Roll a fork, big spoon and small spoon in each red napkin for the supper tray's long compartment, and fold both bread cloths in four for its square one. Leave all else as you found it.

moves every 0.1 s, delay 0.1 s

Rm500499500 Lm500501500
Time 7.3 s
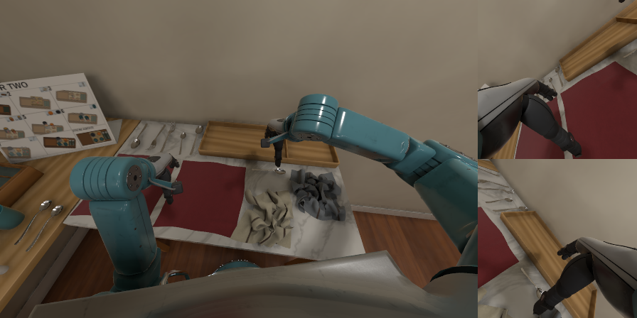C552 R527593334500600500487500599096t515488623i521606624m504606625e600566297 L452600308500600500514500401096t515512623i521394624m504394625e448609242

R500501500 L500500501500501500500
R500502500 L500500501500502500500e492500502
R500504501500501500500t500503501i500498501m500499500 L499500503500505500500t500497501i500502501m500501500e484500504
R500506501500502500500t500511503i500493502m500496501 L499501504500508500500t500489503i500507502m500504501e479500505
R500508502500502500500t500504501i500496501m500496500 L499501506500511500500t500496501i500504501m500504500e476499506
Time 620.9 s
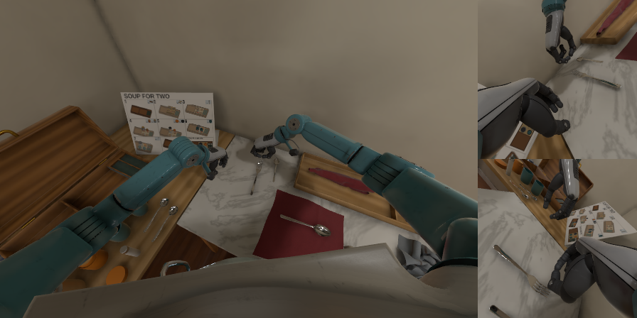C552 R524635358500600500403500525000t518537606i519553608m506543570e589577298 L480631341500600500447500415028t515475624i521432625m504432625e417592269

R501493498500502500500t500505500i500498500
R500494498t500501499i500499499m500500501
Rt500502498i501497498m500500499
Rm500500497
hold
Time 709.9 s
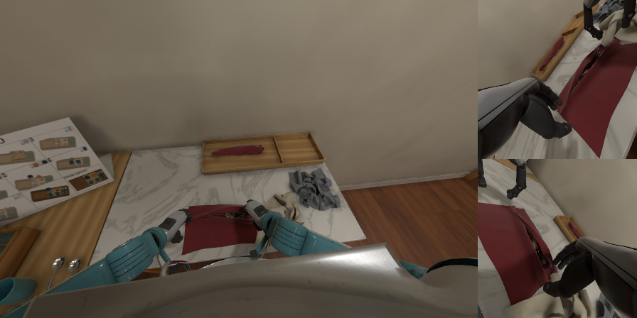C552 R513645294500600503455497589040t515519624i521574625m504574625e594604246 L453645285500600503476503403040t515480624i521426625m504425625e388589217

R494511488 L501511488499505500500m500501500
R493512487 L502512487499505500500
R494512488 L502513487500505499500
R494512489499500500500 L501512489500505499500
R494511490 L501511490499505500500
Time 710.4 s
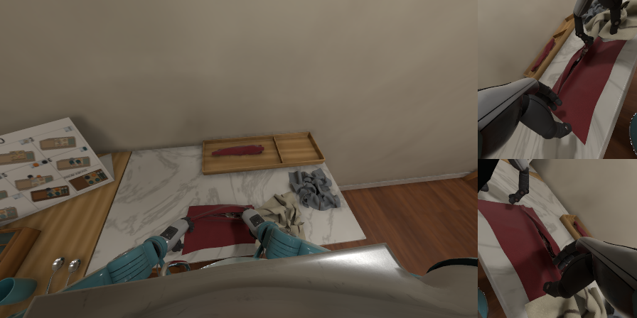C552 R510650288500600503455498589040t515519624i521574625m504574625e591605242 L454651280500600502469502405040t515481624i521426625m504426625e387588215

R496510494 L501509494
R499509497500500501500 L500508497500501500500
R500508499 L500507499
R500508500 L500506500
R500507500501500500500 L500505500
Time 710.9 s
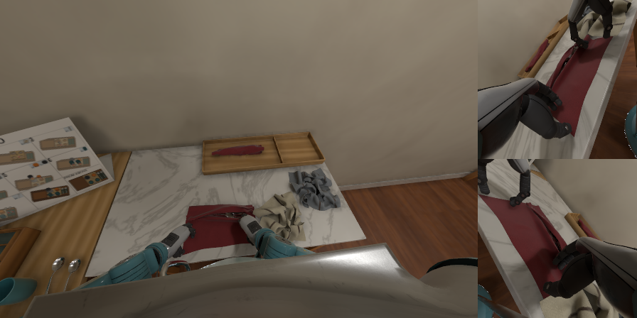C552 R509655285499600502455498589040t515519624i521574625m504574625e590605240 L455656277501600502464502407040t515481624i521426625m504426625e387587213

R500506500 L500505500501500499500
R500504499 L501504499
R500503500 L500503500
R500502500 L500502500
R501503500t501500500 L500503500
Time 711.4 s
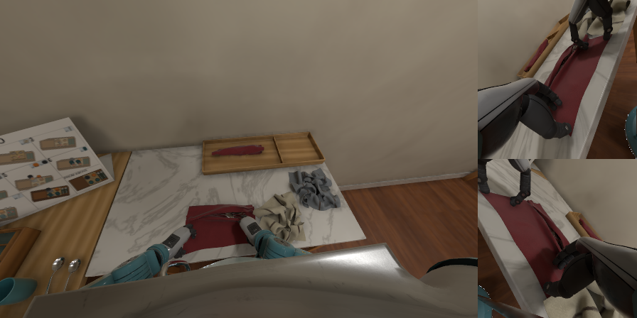C552 R509658285499600503455497589040t515519624i521574625m504574625e590605239 L455658277501600503464503407040t515481624i521426625m504426625e388588213

hold
L499503500
Lt501499500
hold
Rt501502500i500498500m500498500 Lt501498500i500502500m500502500
R500502501t501508499i500495499 L500502501501500500500t501494500i500504500
R499502502501500501500t502517497i500489498m500495499 L500502502t501487498i499508499m500504499
Rt502523494i500486497m500493498 Lt502479495i499513497m500506498
Rm500493498 Lt500501500i500500501m500501500
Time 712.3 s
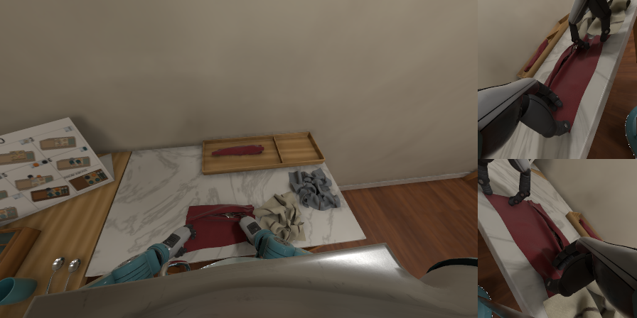C552 R508658286498600503454497589023t516530623i521566624m504571625e590605239 L455658277501600503464503407027t515473623i521432625m504429625e388588213

Rt500507498m500495499 L500501501i501496501
R500500501501500500500t499497502i500500501m500498501 L501500501501500500500t499512503
Rt499493504i500503502 Lt499509502i500496500
R499500501t499493503 L500501500t500503501i500501500m500502500
R499500501t499494502i500503501m500501500 L500502500t500499500i500503500m500501500
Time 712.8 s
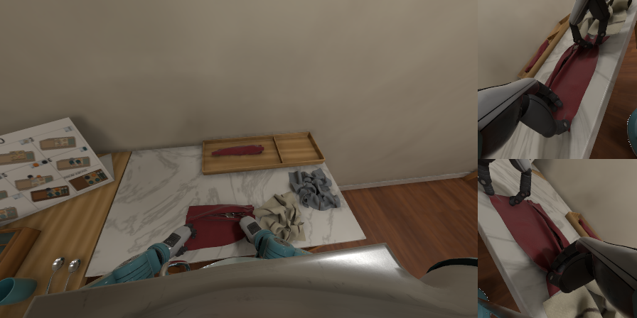C552 R508658286498600504455496589010t516538622i521561624m504565624e590605239 L455658278501600504464504407030t515475624i521430625m504430625e388588213

Rt499491502i500505501m500502501 L500502501t501492499i500507499m500502500
R500501501t499489502i500506501m500503501 Lt501486497i499509498m500503499
R500501501t500491502i500504501m500501501 Lt500500501i500500501m500502500
Rt500492502 L500501501t500503501i500499501m500500501
R500502501 L501500501501500499500t499509502i500496501m500500501
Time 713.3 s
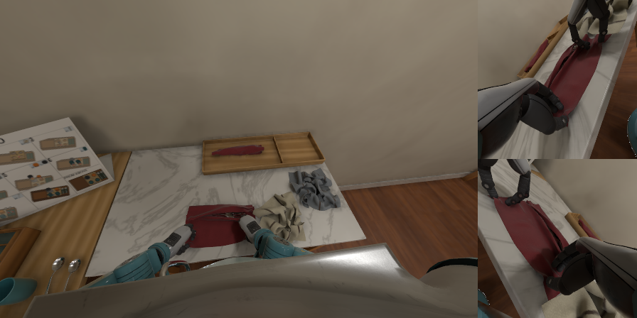C552 R508658287498600504454496589023t515530623i521567625m504567625e590605240 L455658278501600504464504407018t515467623i521436625m504433624e389589213

Rt500494502 L500501501t500508502
Rt500498501i500498500m500498500 Lt500504501i500501500m500503500
R500503500501500500500t501505499i500496499m500498499 L499502500t500498500i500504500m500501500
R500503501t501512497i500492498m500496499 L500502500t501492498i500507498m500502499
Rt501514496i500492497m500496498 Lt501489497i500508498m500503499
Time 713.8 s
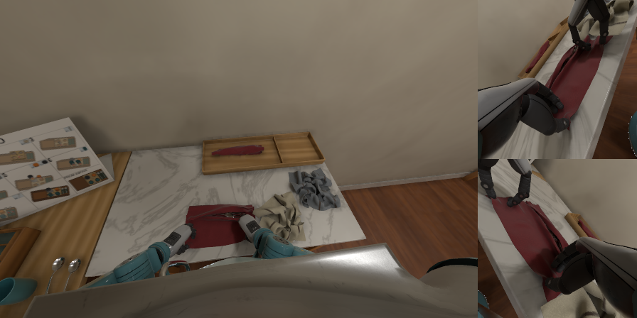C552 R508658287498600504454495589020t515530624i521565625m504565625e589606240 L455658279502600505464505407020t515471624i521436625m504434625e389589213

Rt501513496i500493498m500496499 L500502501t501490497i500506498
R499501501t501514495i499491497m500494498 L500501501501500500500t501488497i500507498m500505499
R499500501501500501500t501509497m500496499 L501500501t501491497i500506498
Rt500505499i500495499 Lt500495499i500504499
Ri500495499m500499500 L500500501t500499500i500502500
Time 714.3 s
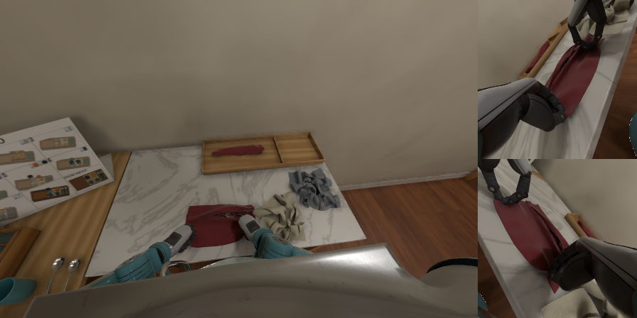C552 R507658288497600505454494589000t516544620i521557623m504558623e589606240 L456658279502600505464506407000t517456620i521446623m504440624e389589213

R500500501t500503499 L500500502
R499500501t500501500i500497499m500499501 L500500502501500500500t500501501i500501500
Rt500498501i500499500m500500501 Lt500503502i500500501m500500501
Rt500496502i500500501m500501501 Lt500505502i500498501
R500500500501500500500t500495502i500501501
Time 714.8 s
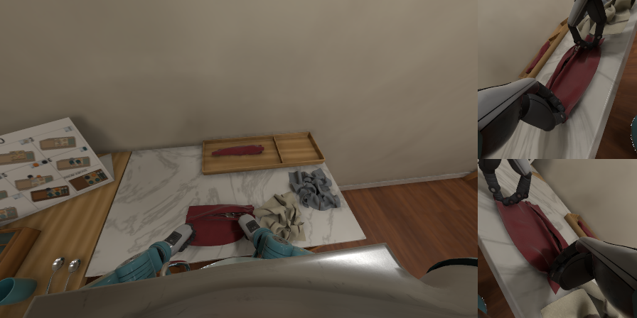C552 R507658288497600505454494589000t516543621i521557624m504558624e589606240 L456658279502600506464507407001t516458622i521445624m504440624e389589213

Rt500495502m500501501
R500501500i500501501 Lt499503501
Rt500496502i500502501 Lt499508502i500495501m500499501
Lt499510502
Lt499510502
Ri500499500 Lt500509502
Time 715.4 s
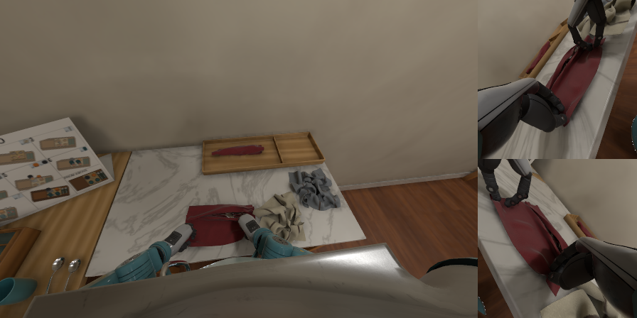C552 R507658288497600506455493589004t516540623i521559625m504559625e589606240 L456658280502600506464507407009t515464623i521440625m504439625e389589213

Ri500499500
Lt500507502
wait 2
Lt501505501
Lt501500500m500501500
Rt499496501i500501500 Lt501494498i500503499m500502499
R500502500t499495501 L500503500t501490497i500505498m500503498
Rt500494501m500501500 Lt501488497i500507498m500504499
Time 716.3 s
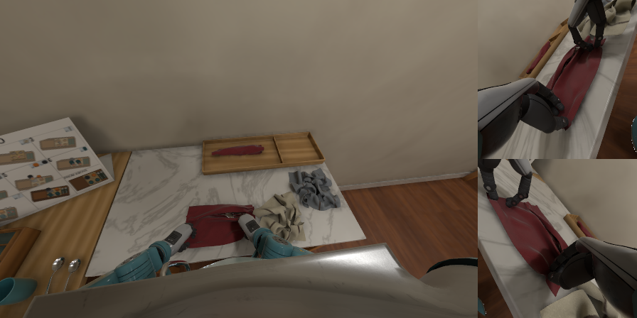C552 R507658288497600506455493589004t516539623i521558625m504559625e589606240 L456658280502600506464506407013t515467624i521439625m504440625e389589213

R501502500t500494501i500501500 Lt501489497i499507498m501504499
Rt500494501 Lt500506502i500497502m500498501
Rt500493501 Lm500497501
Rt500499501i500497500m500498500 Lt499505502i500498501m500501501
R501502500t500502501i500495500m500496500 L500501500t500500502i500504501m500504501
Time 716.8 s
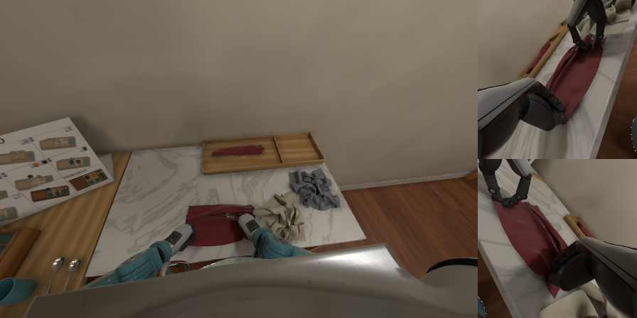C552 R507658288497600506455493589009t515536623i521560625m504560625e589606240 L456658280502600506464507407004t516460623i521442625m504441625e389590213

R500502501 Lt500499501i500505500m500505500
Rt500503500i500495500m500496500 Lt500498501i500506500m500505500
Rt500504500i500495500m500496500 Lt500497500i500507499m500506500
Rt500504500i500495500m500496500 L500502501t500497500i500506499m500505500
Rt500504500i500494499m500496500 Lt500496500i500506498m500506499
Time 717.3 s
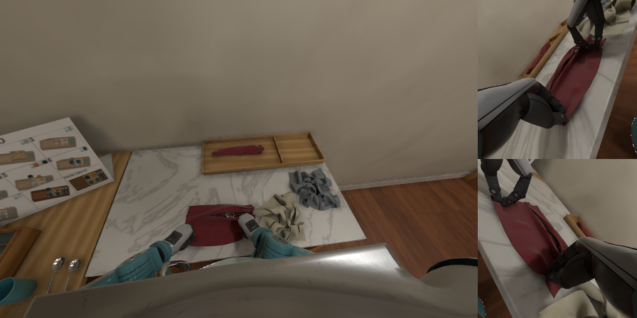C552 R507658289497600506454493589000t515539624i521554626m504555625e589606240 L456658280502600506464507407000t515459624i521447626m504448626e389590213

Rt500505500i500494498m500496500 Lt500495500m500504500
Rt500506500m500495500
Rt500501499i500497499m500495500 Li500501499m500501499
Rt501515494i498489496m500495497 Lt502484493i499510496m501506496
Rt503528486i497481491m501491494 Lt504472486i497518492m501510494
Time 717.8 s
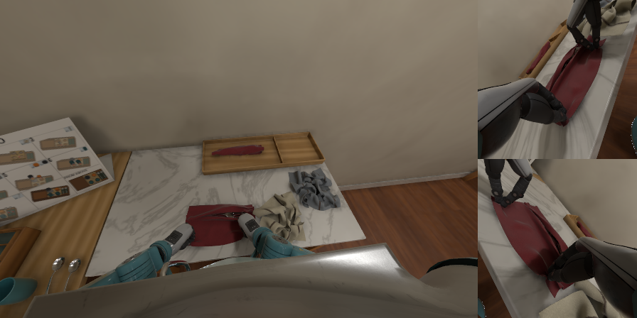C552 R507658289497600506454493589000t515540626i522551626m504550626e589606240 L456658280502600506464507407000t515458625i522449625m504452626e389590213

Rt505537480i497475487m501489492 Lt505466480i497523488m501513492
Rt504535482 Lt505469482m501512493
R501502500i497479488m500488493
Ri497478488 Lt506471484
hold
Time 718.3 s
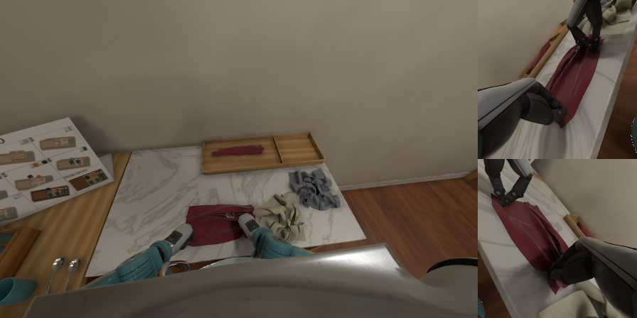C552 R507658289497600506454493589000t515544624i521549625m507551626e589606240 L456658280502600506464507407000t513452623i521451625m504453625e390590213

hold
Rt505533482
hold
R501501500 L499500500
R501499500 L499498500e496497503
R501497500 L499497500
R501496500 L499495500
R501496500 L499495500
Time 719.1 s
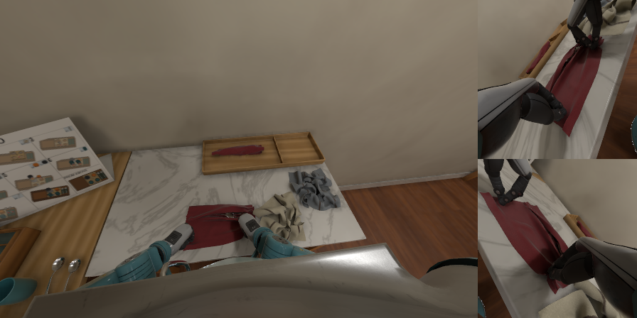C552 R507657289497600506454493589000t515544624i522549625m506551626e589606240 L456657280502600506464506407000t513452623i521451625m504453625e389589214

R501495500 L499495500
R501495500e503499504 L499495500t502500500i499501499m500498499
R501496500 L499496500
R501497500 L500497500t502497499i499504498m500499499
R500498499 L500498500t503488494i499512495m500503498
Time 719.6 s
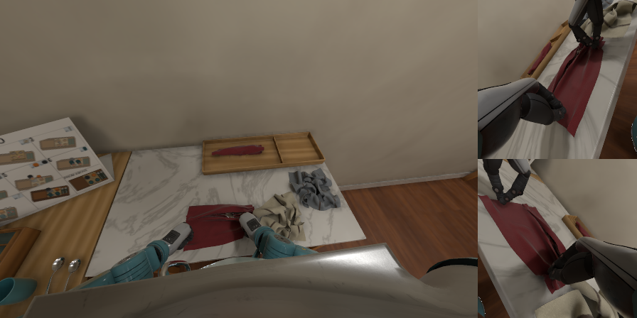C552 R508655289497600506455493589000t515544624i522549625m506551626e590605241 L455655280502600506464507407000t514453623i521448626m504451625e387588214

R500499500 Lt502492496i500509497m500502499
Lt501501499i500504499m500500501
Lt501503500i500502500m500499501
hold
Lt500501500i500502500
